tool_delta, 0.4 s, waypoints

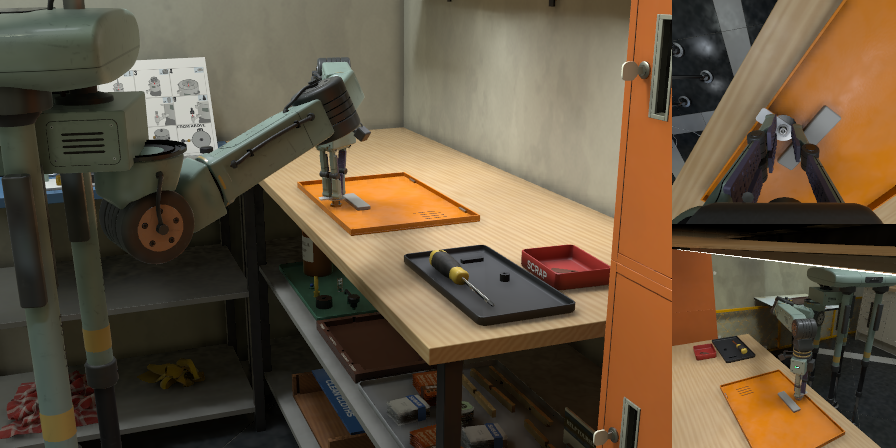R -9 438 1734, 0 100 0, 60 0 80, 18. Base. Camera 482, -1 29 96, 100 2 0

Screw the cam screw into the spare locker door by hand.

R502499500500499401500
